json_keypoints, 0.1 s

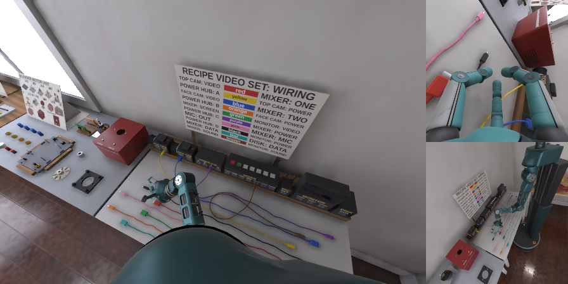R 524 150 59, 69 51 -51, 72 -54 43, 20, tips 0 -19 152, 16 9 152, -16 9 153. Base. Head -18 50. Camera 104 -23 794, 61 -20 -76, -30 -95 0
{"arm": {"points": [441.3, 88.5, 121.1, 509.6, 160.4, 50.7, 538.6, 138.7, 68.1], "thumb": [0.0, -18.6, 152.3], "index": [15.8, 9.1, 152.5], "middle": [-15.8, 9.1, 152.5]}, "base": [0.0, 0.0, 0.000], "head": [-0.308, 0.869]}

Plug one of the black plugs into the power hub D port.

{"arm": {"points": [437.4, 78.4, 112.4, 494.4, 159.4, 41.7, 526.4, 141.8, 58.9], "thumb": [0.0, -18.1, 151.7], "index": [15.4, 9.0, 152.5], "middle": [-15.5, 9.2, 152.0]}}
